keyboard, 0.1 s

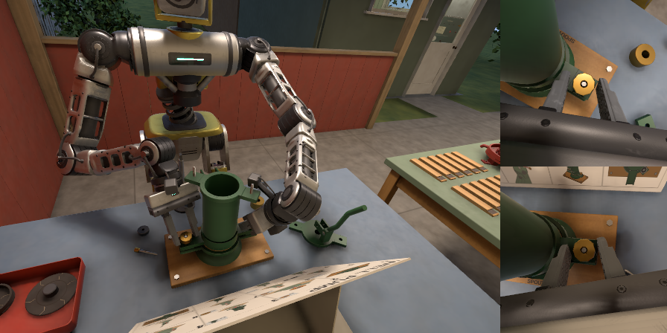R -101 489 377, 36 82 -45, -78 0 -62, 38. L 54 488 433, -38 82 44, 76 0 65, 38. Base. Camera 570, 6 58 81, 99 -11 0

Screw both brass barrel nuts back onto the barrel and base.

-
